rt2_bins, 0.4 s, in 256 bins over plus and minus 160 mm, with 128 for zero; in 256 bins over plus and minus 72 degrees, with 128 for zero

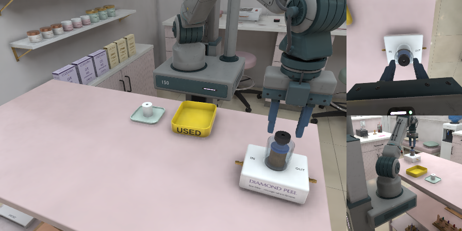R 579 404 151, 0 0 -100, -6 100 0, 42. Base. Camera 1031 366 445, -76 -36 -54, -40 92 -4

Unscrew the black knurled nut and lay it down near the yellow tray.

0 127 129 115 128 128 124 158 128 128 128
